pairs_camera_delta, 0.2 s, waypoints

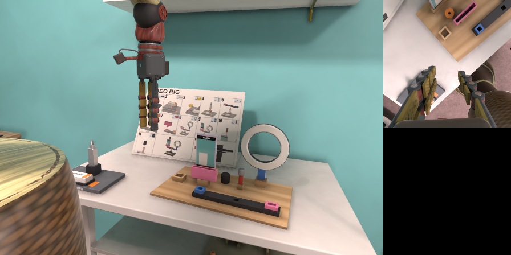R -113 -18 710, -3 97 22, 46 21 -86, 44. Camera 1142, 3 -98 -22

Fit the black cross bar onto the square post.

position x=+49 y=+28 z=-8 rotation rx=-0.2 ry=+9.8 rz=+1.7
